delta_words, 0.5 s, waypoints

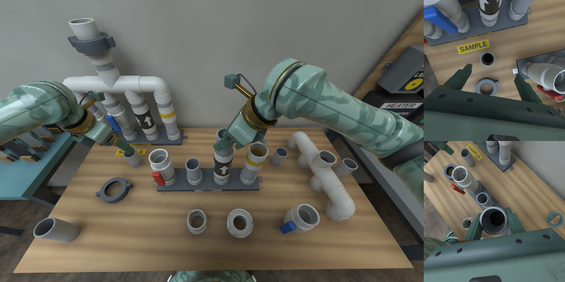R 31 309 265, -46 86 24, 49 2 87, 48. L -311 386 310, 12 96 24, 90 -1 -43, 94. Base. Head 0 50. Camera 1274, 0 77 64, 100 0 0

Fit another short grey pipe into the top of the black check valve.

R down 23 close 15 L right 1 tipaway 0 B500500500
